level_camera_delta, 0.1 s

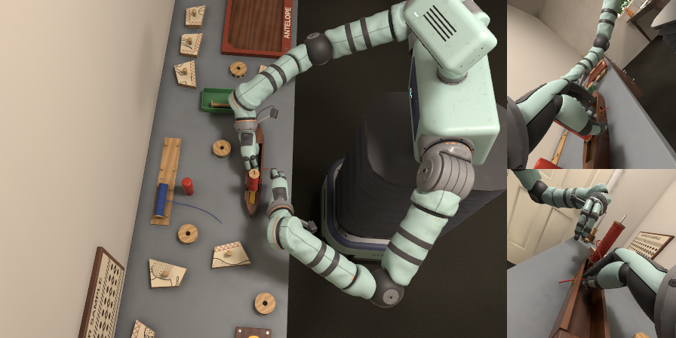R 48 1186 534, 22 88 -43, -18 -39 -90, 0, tips 12 36 105, 18 43 106, 3 38 105. L 103 1138 462, -8 90 42, 7 43 -90, 40, tips 13 -13 104, 17 -66 105, 3 -66 105. Base. Camera 1213, 3 91 41, 100 -4 0

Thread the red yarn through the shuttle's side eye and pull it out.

R500500501500500500500t500508498i499494498m500499500 L503510517486512518499t500500500i500499500m500500500 B500500500
